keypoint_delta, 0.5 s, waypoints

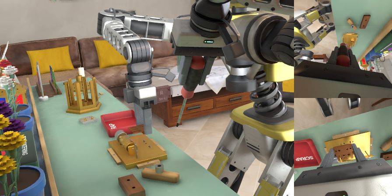R -36 323 871, 0 100 0, 36 0 -93, 55. L 78 147 650, -20 85 49, -98 -13 -18, 29. Base. Camera 388, -2 27 96, 100 9 0

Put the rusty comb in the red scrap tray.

R451480631503499492497499507 L500500500510501502490498499 B500500500
